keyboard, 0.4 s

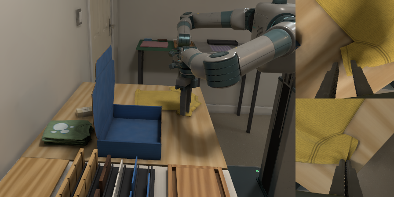R 202 538 1550, 0 100 0, -47 0 89, 3. L 182 532 1181, 0 100 0, 55 0 83, 30. Base. Camera 557, 1 37 93, 100 -3 0

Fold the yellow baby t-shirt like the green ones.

L> a25 r33 w32 q4
